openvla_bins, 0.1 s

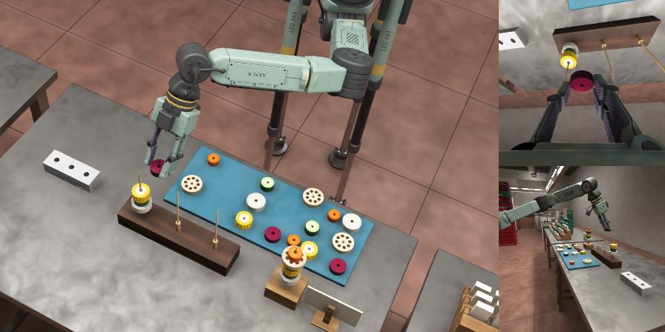R -199 -7 1518, -34 84 43, 83 49 -29, 39. Base. Camera 1457, 8 -60 -80

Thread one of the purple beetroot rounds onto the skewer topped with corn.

121 126 125 128 129 129 73 128 128 128
